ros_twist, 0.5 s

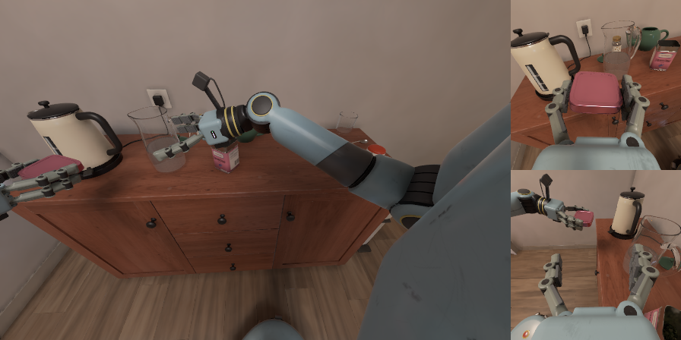R 507 -183 1018, 71 66 -25, 68 -73 4, 104. L 659 18 972, 53 -82 -21, -85 -51 -15, 80. Camera 128 -63 1221, 50 -56 -66, -75 -67 0

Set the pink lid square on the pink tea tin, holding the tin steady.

right_twist: {linear: {x: -0.076, y: -0.209, z: -0.082}, angular: {x: 0.14, y: -0.20, z: -0.58}}
right_gripper: {position: 0.104}
left_twist: {linear: {x: -0.087, y: 0.016, z: 0.035}, angular: {x: -0.05, y: 0.14, z: -0.68}}
left_gripper: {position: 0.069}
